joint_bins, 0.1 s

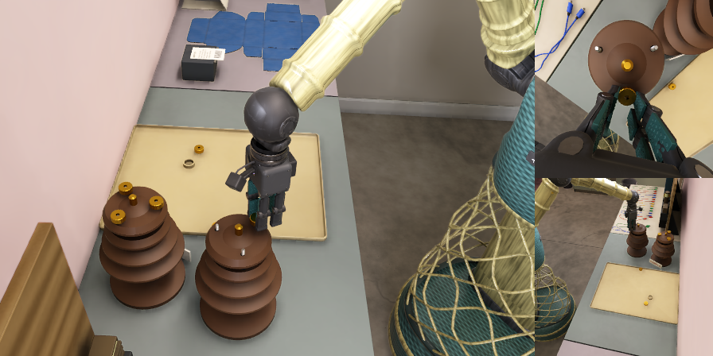R joints 140 -2 9 83 -6 -57 16, 849 -124 1064, 0 0 -100, -9 -100 0, 25. Torso joints 602. Base. Camera 1189 420 1765, -39 -62 -69, -87 49 5

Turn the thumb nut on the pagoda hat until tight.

128 120 119 127 143 127 164 47 128 128 128 128
